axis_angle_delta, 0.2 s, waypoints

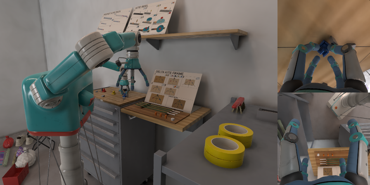R 394 -141 270, 0 0 -100, 0 100 0, 126, tips 0 -73 123, 72 0 123, 0 72 123, -72 0 123. L 311 555 53, 1 -2 -100, 67 -74 2, 30, tips 0 21 123, 22 0 123, 0 -22 123, -22 0 123. Base. Camera 407 -978 431, 2 97 -24, 100 -2 0

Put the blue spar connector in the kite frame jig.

right position: 0.0 0.0 0.0
left position: 0.1 -0.1 0.7; gripper: 3.2; thumb: 0.0 0.3 0.1; index: 0.0 0.0 0.0; middle: 0.0 0.0 0.0; ring: 0.0 0.0 0.0
